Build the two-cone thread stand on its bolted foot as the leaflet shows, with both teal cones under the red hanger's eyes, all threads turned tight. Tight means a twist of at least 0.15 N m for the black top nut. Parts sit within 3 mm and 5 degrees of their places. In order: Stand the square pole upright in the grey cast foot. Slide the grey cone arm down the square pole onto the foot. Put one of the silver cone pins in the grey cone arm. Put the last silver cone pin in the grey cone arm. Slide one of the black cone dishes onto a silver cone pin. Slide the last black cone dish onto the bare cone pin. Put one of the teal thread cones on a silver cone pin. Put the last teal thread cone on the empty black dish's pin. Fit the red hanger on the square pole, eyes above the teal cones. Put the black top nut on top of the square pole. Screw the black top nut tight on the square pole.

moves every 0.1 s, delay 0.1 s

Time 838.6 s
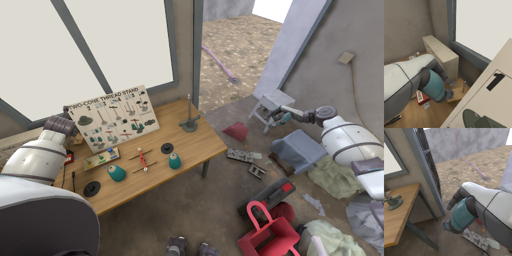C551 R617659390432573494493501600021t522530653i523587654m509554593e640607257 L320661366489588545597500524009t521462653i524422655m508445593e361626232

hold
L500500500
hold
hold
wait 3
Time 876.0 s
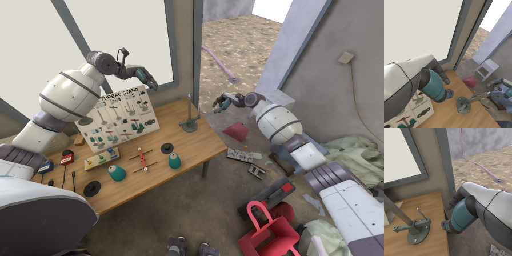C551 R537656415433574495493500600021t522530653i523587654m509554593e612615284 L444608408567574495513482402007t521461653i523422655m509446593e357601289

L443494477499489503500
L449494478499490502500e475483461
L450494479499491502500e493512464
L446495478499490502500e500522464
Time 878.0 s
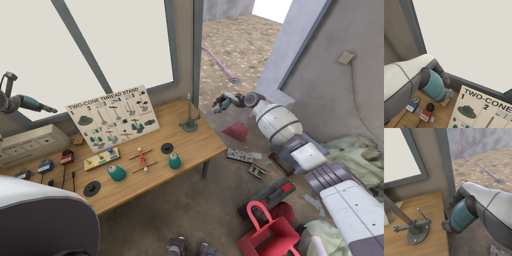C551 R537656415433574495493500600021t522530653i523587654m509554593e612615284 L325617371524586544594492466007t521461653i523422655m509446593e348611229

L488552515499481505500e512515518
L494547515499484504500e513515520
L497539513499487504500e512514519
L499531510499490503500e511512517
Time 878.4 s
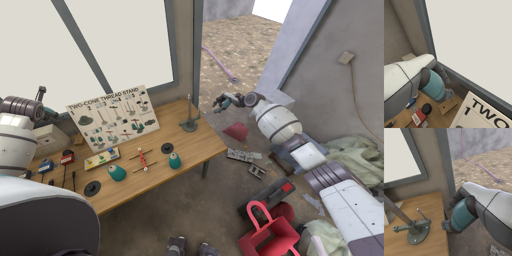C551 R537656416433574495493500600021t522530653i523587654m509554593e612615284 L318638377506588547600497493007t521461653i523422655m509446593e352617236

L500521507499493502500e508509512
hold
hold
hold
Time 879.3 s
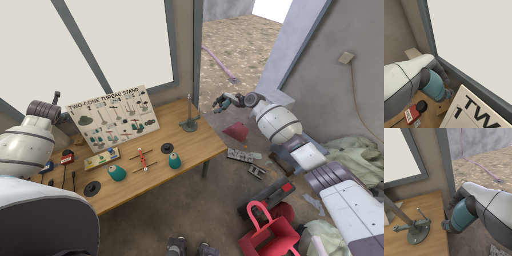C551 R537656415433574495493500600021t522530653i523587654m509554593e612615284 L317646379498588547600500503007t521461653i523422655m509446593e355620241

hold
L502513500
L503527500
L503534500e509510497
L502530501e507508497
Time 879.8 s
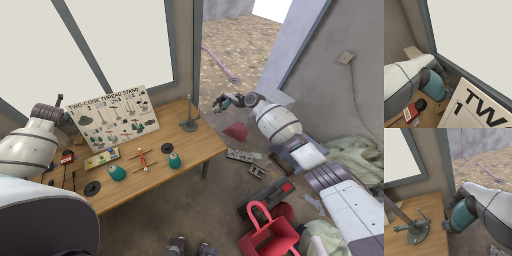C551 R537656415433574495493500600021t522530653i523587654m509554593e612615284 L317652380498589546600500503007t521461653i523422655m509446593e357622241

L502525500e506507498
L501519499e505506498
L500509500e503503499
hold
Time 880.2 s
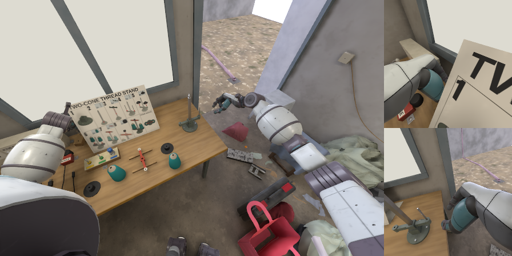C551 R537656415433574495493501600021t522530653i523587654m509554593e612615284 L318663379498588547600500503007t521461653i523422655m509446593e360625240

hold
hold
hold
hold
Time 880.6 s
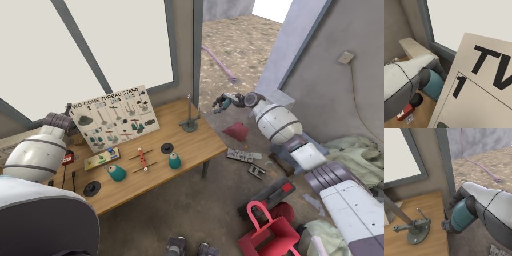C551 R537656415433574495493500600021t522530653i523587654m509554593e612615284 L318663380498588547600500503007t521461653i523422655m509446593e360625240

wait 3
Lt500499500i500503500
L500500499t500495500i501507500
hold
Lt500495500i501507500
Lt500496500i501507500
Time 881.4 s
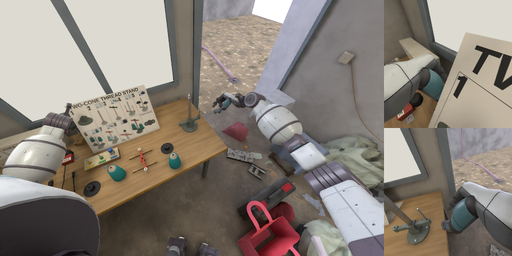C551 R537656415433574495493500600021t522530653i523587654m509554593e612615284 L318663379498588547600500503001t521458653i524427655m509446593e360625240

Lt500496500i501507500
Lt500495500
Lt500497499i500505499
Lt501493497i501508497m500500497
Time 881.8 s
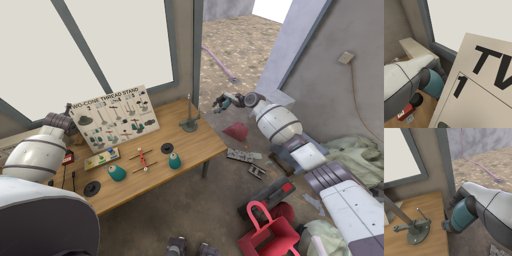C551 R537656415433574495493500600021t522530653i523587654m509554593e612615284 L318663379498588547600500503000t521455654i525433656m509446593e360625240

Lt501491496i502512496m500501496
Li502510497m500500496
Lt501490497m500500496
Lt501495499i500505499m500500496
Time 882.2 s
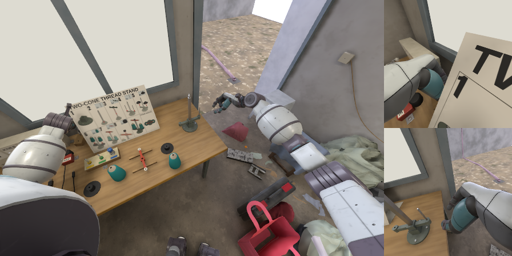C551 R537656415433574495493500600021t522530653i523587654m509554593e612615284 L318663379498588547600500503000t521453652i525436655m509446589e360625240

Li501505498m500500496
Lt501494499i501507498m500500496
Lt501490498i501507498m500500496
Lm500500496
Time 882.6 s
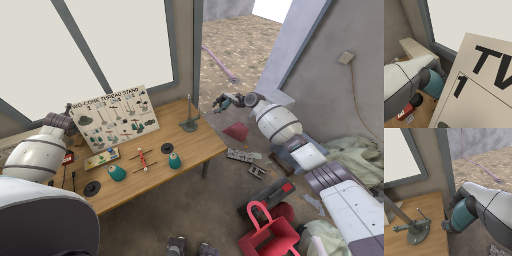C551 R537656415433574495493500600021t522530653i523587654m509554593e612615284 L318663379498588547600500503000t521454653i526439654m509446584e360625240

Lt502492498i501505498m500499497
Lt502494499i501503499m500499501
Lt501496499i500501500m500500504
Lt501498499i500498500m500501506
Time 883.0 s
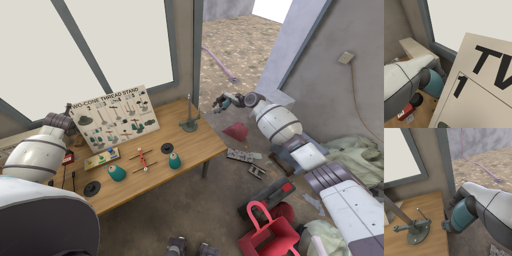C551 R537656415433574495493500600021t522530653i523587654m509554593e612615284 L318663379498588547600500503000t520453653i526438654m509445580e360625240

Lm500501506
Lm500500505
Lt501496499i500499500
Li500499500
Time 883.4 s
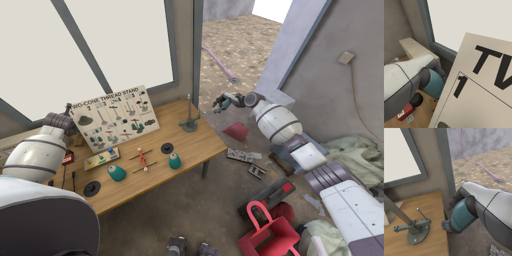C551 R537656415433574495493500600021t522530653i523587654m509554593e612615284 L318663379498588547600500503000t520454653i526438654m509446588e360625240

hold
Lt501496499
hold
Lt501497499i500498500
hold
Lm500500499
hold
hold
Lm500500499
Lt500497499
hold
hold
Lm500500499
hold
hold
hold
Lm500500499
hold
hold
Li500497500
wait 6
Lt500498498
hold
Li500497501
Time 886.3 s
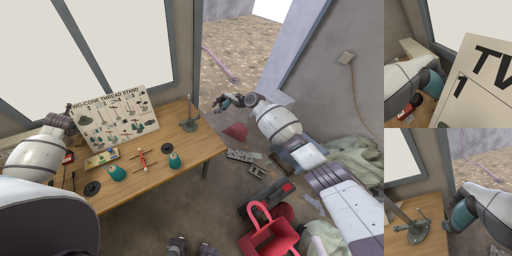C551 R537656415433574495493500600021t522530653i523587654m509554593e612615284 L318663379498588547600500503000t520454652i527438654m509445586e360625240

Lt500499500i500494501m500500501
Lt500505500i499486502m500500504
Lt500511501i500488500m500500506
Li497482502m500500506
Li497485500
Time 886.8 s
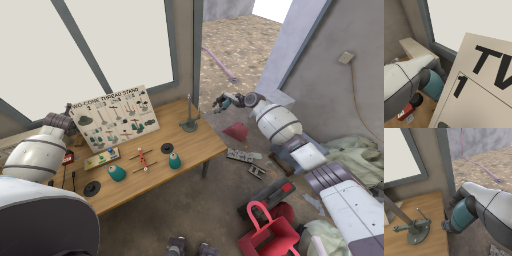C551 R537656415433574495493500600021t522530653i523587654m509554593e612615284 L318663379498588547600500503001t520459652i526430657m509446590e360625240

Lt501501500i498494499
Li500501498
Li500503499
hold
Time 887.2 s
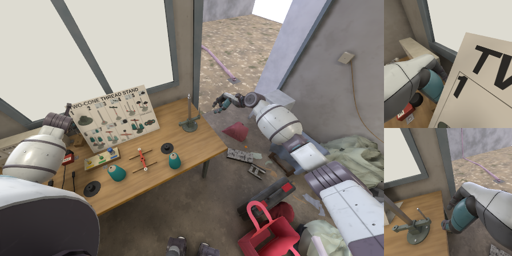C551 R537656415433574495493500600021t522530653i523587654m509554593e612615284 L318663379498588547600500503011t521464653i524420655m509446593e360625240

Lt500499500
L500493500
L500483500
L500479494503499500500
L500483484506499500500
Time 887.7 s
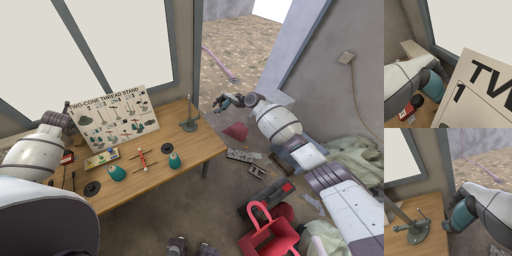C551 R537656415433574495493500600021t522530653i523587654m509554593e612615284 L318659379498588547600500503010t521463653i524420655m509446593e359625240

L502493475509498500500t500499501e508508465
L502501470511498500500i499500500e514513459
L502505471511498501500e518514460
L502507475509498501500e518513466
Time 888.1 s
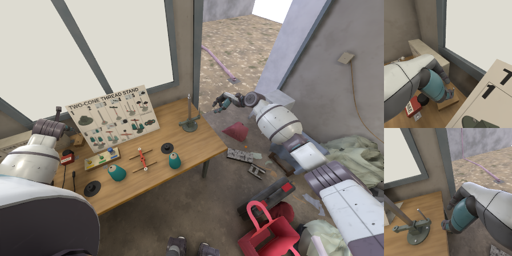C551 R537656416433574495493500600021t522530653i523587654m509554593e612614284 L319656369497581558600500506009t521463653i523420655m509446593e363628228

L501502486507498500500
hold
hold
hold
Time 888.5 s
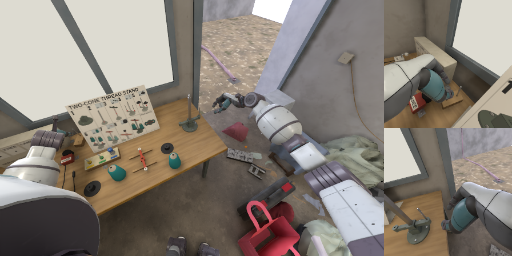C551 R537657416433574495493500600021t522530653i523587654m509554593e612615284 L319657364495576564600500508009t521462654i523420655m509446593e368632218

hold
hold
hold
hold
L500500500
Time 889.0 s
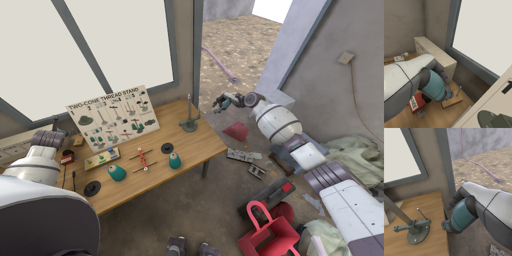C551 R537656416433574495493500600021t522530653i523587654m509554593e612615284 L319657364495576564600500508009t521462654i523420655m509446593e368632218

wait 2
L500504510
L500508520
L499511524e499502522
L499512521
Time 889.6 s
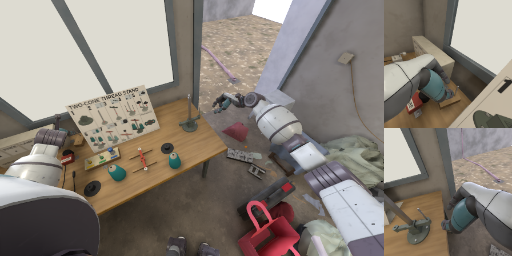C551 R537656416433574495493500600021t522530653i523587654m509554593e612615284 L319659369495576564600499508009t521462654i523420655m509446593e368632223

L499510515
L500506510
L500503505
hold
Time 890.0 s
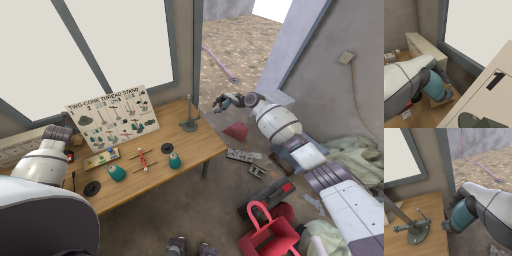C551 R537656415433574495493500600021t522530653i523587654m509554593e612615284 L318663375495577564600500508009t521462654i523420655m509446593e369633229

hold
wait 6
L499500499t500496500i500504500
L499500498t501494500i501506500
Lt500494500i501506500
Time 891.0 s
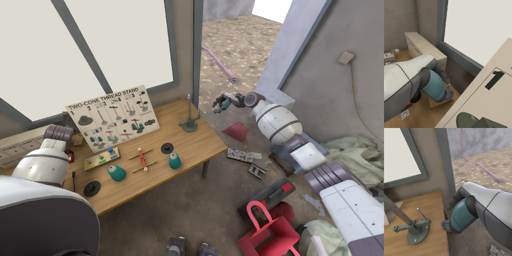C551 R537656415433574495493500600021t522530653i523587654m509554593e612615284 L318663376495576564600500508008t521461654i523421655m509446593e369633229

Lt500494500i501506500
Lt500495500i501506500
Lt500495500i501507500
Lt500494499i501507499
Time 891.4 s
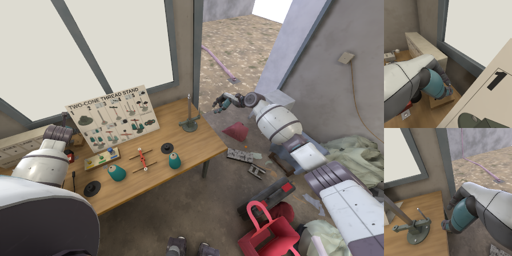C551 R537656415433574495493500600021t522530653i523587654m509554593e612615284 L318663375495576564600500508000t522454654i524429656m509446593e369633229

Lt500497498i500504498m500500498
Lt500495498i500504498m500500496
Lt501492497i501507497
Li501508497m500500496
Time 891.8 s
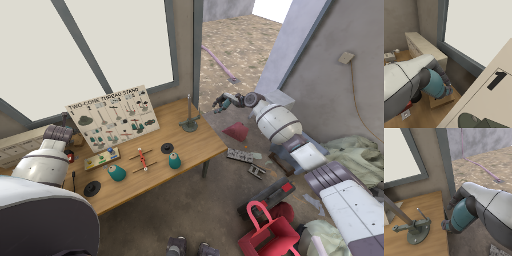C551 R537656415433574495493500600021t522530653i523587654m509554593e612615284 L318663375495576564600500508000t521453653i524431655m509446591e369633229

Lt501491497i501509497m500500496
Lm500500496
Lm500500496
Lm500500496
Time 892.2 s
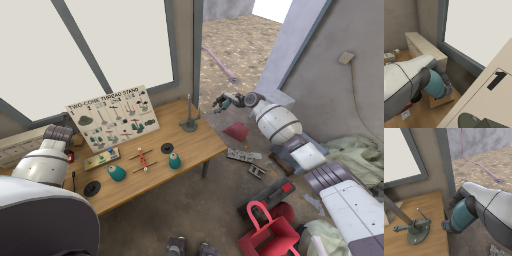C551 R537656415433574495493500600021t522530653i523587654m509554593e612615284 L318663375495576564600500508000t521452653i524431655m509445586e369633229

hold
Lm500500496
hold
hold
